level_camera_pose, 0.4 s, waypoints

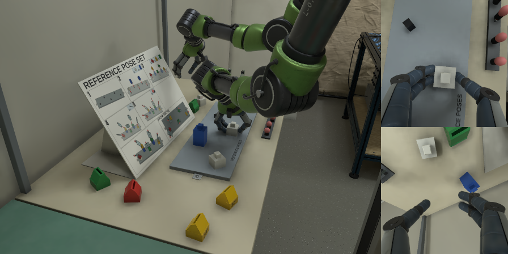R -26 422 1278, -33 92 22, -71 -9 -70, 54, tips 0 -36 145, 12 35 147, -12 35 147. L 142 518 966, 12 91 39, 94 2 -33, 33, tips 0 26 145, 12 -25 146, -12 -24 146. Base. Camera 550, 0 47 88, 100 0 0
R494606570467592522429491430054t500500500i500500500m500500500 L536629492512591539594502467033t500500500i500500500m500500500 B500500500

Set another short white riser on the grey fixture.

R494606569467592522429491430054i500501500m500501500 L536630491512592539594502467042t500503500i500497500m500493501
